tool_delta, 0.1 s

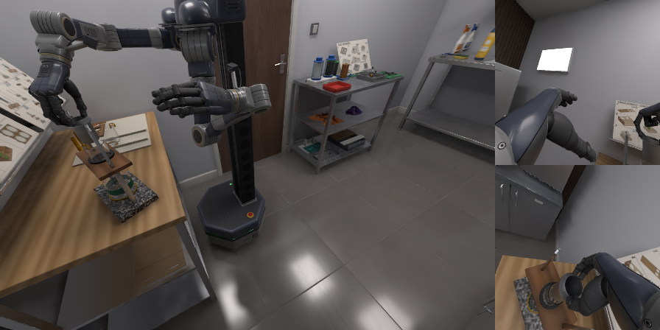R -502 207 508, 0 100 0, -6 0 -100, 41, tips 15 18 124, 24 74 126, 6 72 124, -10 42 56, -22 42 51. L -188 164 441, -95 26 -17, 6 68 73, 96, tips 15 12 123, 21 -106 124, 4 -106 125, -13 -107 122, -28 -104 102. Base. Camera 1385, -3 62 78, 100 5 0

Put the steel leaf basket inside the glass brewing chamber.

R500500501500500500485t502514498i499490498m500495499r500500500l501499501 L500500500500500500500
